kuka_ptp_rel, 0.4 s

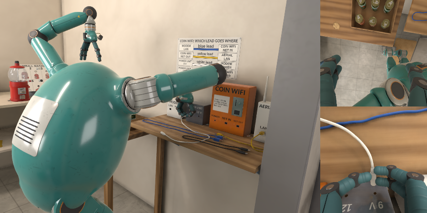R joints 123 57 -89 90 98 -76 -24, 583 -118 863, 11 4 -99, 10 99 5, 4, tips 0 -12 130, 12 8 131, -12 10 131. L joints 62 131 11 109 -35 115 -49, 276 333 1167, 0 0 -100, 0 -100 0, 126, tips 0 75 145, 12 -74 147, -12 -74 147. Torso joints 367. Base. Camera -534 -771 1209, 78 59 -22, 61 -79 4

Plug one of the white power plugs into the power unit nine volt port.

R: GRIP(0.0)
R: SET_thumb({thumb_x 0.0, thumb_y 2.1, thumb_z -2.4})
R: SET_index({index_x 0.0, index_y -2.0, index_z -1.9})
R: SET_middle({middle_x 0.0, middle_y -1.0, middle_z -1.0})
